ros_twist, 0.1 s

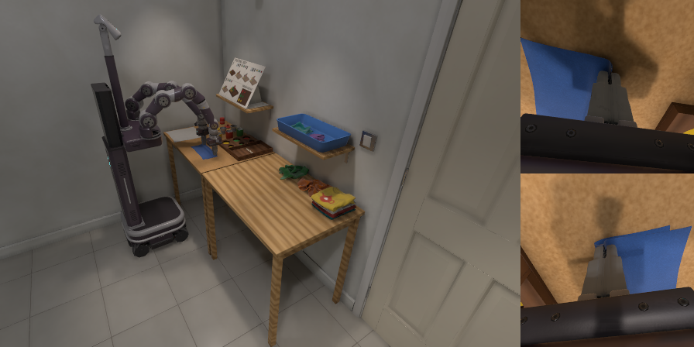R 459 -277 21, 0 3 -100, -100 0 0, 2. L 464 -75 22, -1 -3 -100, 100 -1 -1, 2. Base. Camera -306 -2020 951, 48 72 -50, 84 -54 2

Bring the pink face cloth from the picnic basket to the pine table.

right_twist: {linear: {x: 0.011, y: 0.000, z: -0.005}, angular: {x: 0.00, y: 0.00, z: 0.00}}
right_gripper: {position: 0.000}
left_twist: {linear: {x: 0.015, y: -0.004, z: -0.003}, angular: {x: 0.00, y: 0.00, z: 0.00}}
left_gripper: {position: 0.000}
cmd_vel: {linear: {x: 0.000, y: 0.000}, angular: {z: 0.00}}
